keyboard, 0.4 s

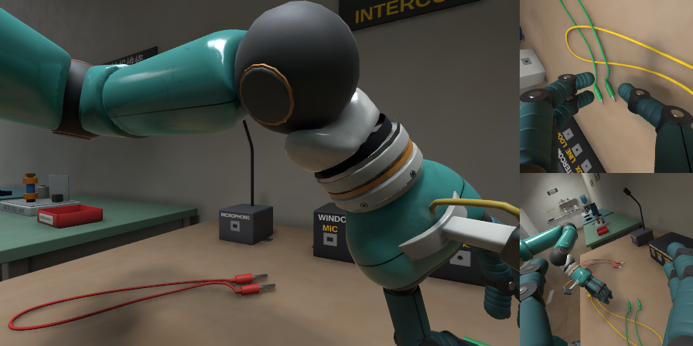R 372 -135 138, -77 7 64, 63 29 72, 126, tips 0 -75 146, 12 74 147, -12 74 147. L 171 123 184, 64 76 13, -74 65 -14, 26, tips 0 22 145, 12 -21 147, -12 -21 147. Base. Head 29 2. Camera 207, 0 3 100, 100 0 0

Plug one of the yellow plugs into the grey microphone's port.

L> a38 f9 s16 k12 q20 j13
